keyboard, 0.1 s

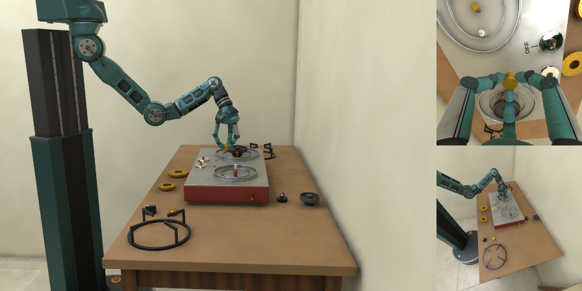R 34 369 1480, 0 100 -1, -70 0 71, 23, tips 0 -18 152, 18 10 152, -19 11 152. Base. Camera 527, 0 24 97, 100 1 0

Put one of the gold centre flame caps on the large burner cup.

> d8 w23 q1 x15
